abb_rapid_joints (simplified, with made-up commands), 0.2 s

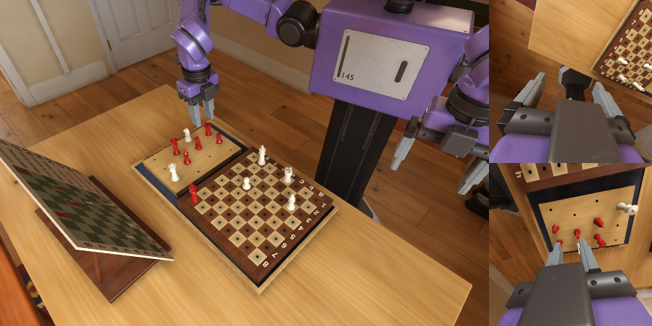R joints 169 74 14 121 -43 -102 -10, 405 -357 139, 0 1 -100, 97 -25 0, 35. L joints 165 11 22 100 8 -84 49, 469 162 270, 0 0 -100, 0 -100 0, 94. Torso joints 676. Camera 911 60 640, -60 -34 -72, -50 87 0
T_ROB_R: MoveAbsJ [169.4,74.4,14.3,121.5,-43.0,-102.3,-9.6], v10, fine, tool0;
T_ROB_R: g_MoveTo 34.8;
T_ROB_L: MoveAbsJ [165.2,10.9,22.0,99.8,8.0,-84.1,49.0], v10, fine, tool0;
T_ROB_L: g_MoveTo 94.0;
Set_torso [676.1];

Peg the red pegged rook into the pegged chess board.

T_ROB_R: MoveAbsJ [165.8,98.5,24.8,127.1,-43.2,-129.8,5.7], v500, fine, tool0;
T_ROB_L: MoveAbsJ [165.3,11.1,21.9,99.9,7.9,-84.1,48.9], v10, fine, tool0;
